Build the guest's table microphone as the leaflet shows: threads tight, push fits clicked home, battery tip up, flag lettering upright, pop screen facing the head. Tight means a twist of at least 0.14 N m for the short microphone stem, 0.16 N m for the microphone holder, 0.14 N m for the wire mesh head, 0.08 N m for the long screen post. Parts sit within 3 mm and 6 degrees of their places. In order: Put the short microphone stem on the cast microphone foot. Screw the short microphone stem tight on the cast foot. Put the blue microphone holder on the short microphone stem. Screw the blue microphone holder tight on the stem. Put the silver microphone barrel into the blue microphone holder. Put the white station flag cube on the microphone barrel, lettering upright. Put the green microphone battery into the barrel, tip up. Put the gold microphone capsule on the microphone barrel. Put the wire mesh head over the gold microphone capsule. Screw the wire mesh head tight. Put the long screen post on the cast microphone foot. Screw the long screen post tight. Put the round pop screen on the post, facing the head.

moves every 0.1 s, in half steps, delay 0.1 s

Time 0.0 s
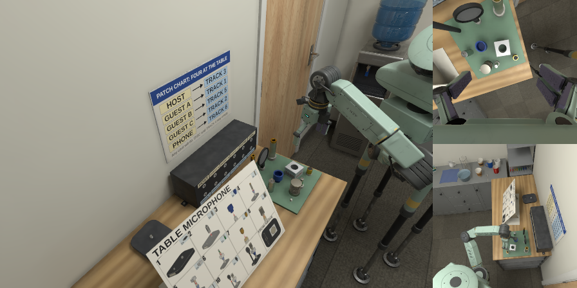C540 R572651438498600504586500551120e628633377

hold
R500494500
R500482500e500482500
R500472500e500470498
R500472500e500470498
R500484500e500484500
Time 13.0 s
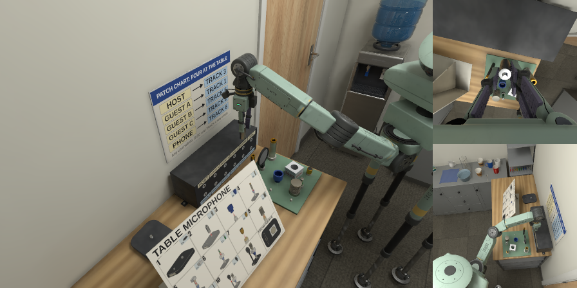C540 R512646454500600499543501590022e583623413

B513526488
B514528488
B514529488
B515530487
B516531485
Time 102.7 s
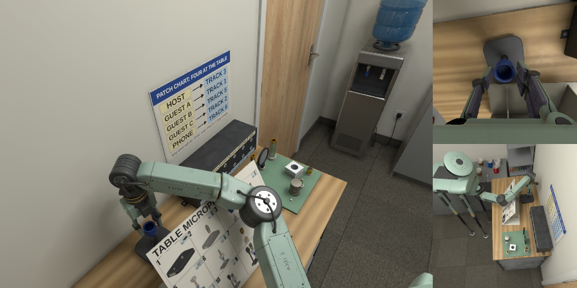C540 R430674365500600500571500571043e515641354

hold
hold
R502500501500508500494
R502500501500546500500
R500500500500588500500e504492498
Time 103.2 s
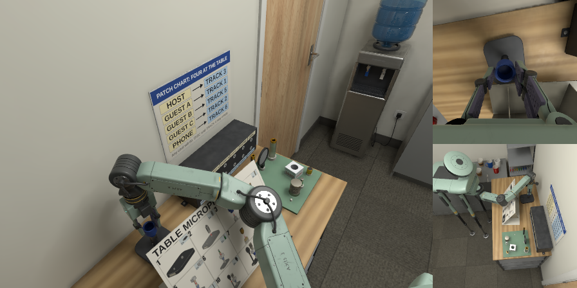C540 R430674365500600500575500566039e515641354

R502500501500608500500
R502500501500612500500
R502500501500608500500
R500500500500608500500
R500500500500608500500
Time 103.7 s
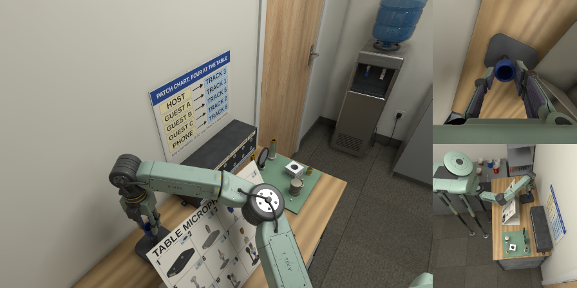C540 R430674365500600500596500472039e517637353

R500500500500610500500
R500500500500610500500
R500500500500600500500e503484492
R500500500500562500500
hold
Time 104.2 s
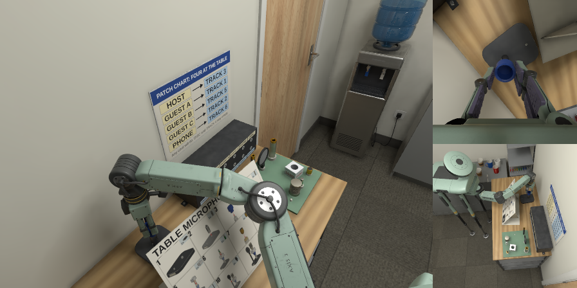C540 R430674365500600500532500405039e518631351

R500500500500504500500
hold
R500500500500502500490
hold
R500500500500504500500
R500500500500518500500
R500500500500528500500
R500500500500522500500
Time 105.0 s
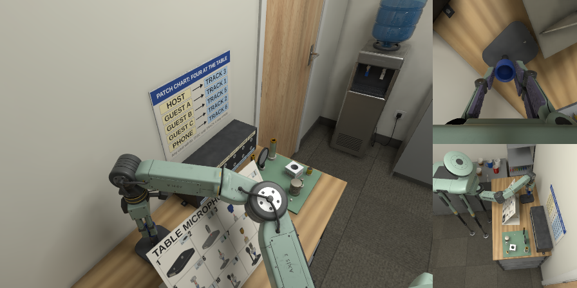C540 R430674365500600500524500403039e518630350

hold
hold
R500500500500502500518
hold
hold
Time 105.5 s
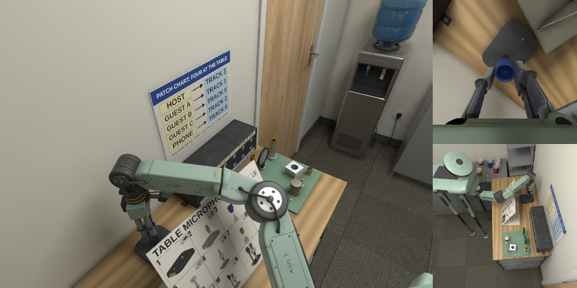C540 R430674365500600500515500401040e518630350

hold
hold
hold
R500496500
R500478500
